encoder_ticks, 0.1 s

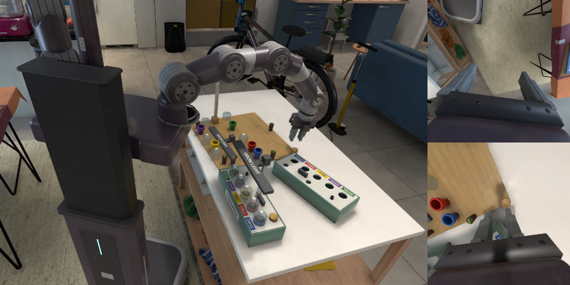R joints 55 73 3 58 15 45 94, 408 -605 108, 17 8 -98, 36 -93 -1, 29. L joints 45 27 4 107 0 41 -45, 337 462 295, 0 0 -100, 0 100 0, 94. Torso joints 834. Base. Camera -691 -436 803, 80 14 -58, 22 -97 6
2669,2879,2082,2712,2223,2556,3112,29,2558,2359,2095,3271,2048,2516,1539,94,834,0,0,2048

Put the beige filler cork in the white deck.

2666,2955,2056,2624,2257,2574,3129,29,2558,2358,2095,3272,2048,2515,1538,94,834,0,0,2048
